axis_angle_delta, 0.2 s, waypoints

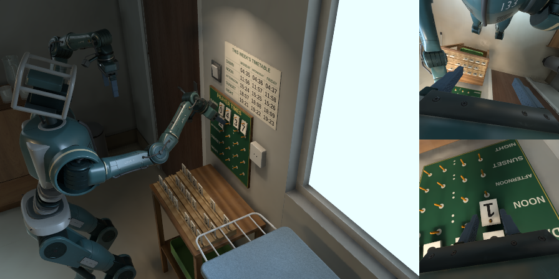R 740 -64 1030, 71 -3 -70, 4 100 0, 47. L 284 46 1266, 0 0 -100, 0 100 0, 110. Camera -58 -1370 1930, 41 73 -55, 86 -50 -2

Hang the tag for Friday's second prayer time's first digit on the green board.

right position: -1.4 0.3 -0.1; rotation: 0.58 -0.80 0.17 0.2; gripper: 4.8
left position: 0.1 0.0 0.0
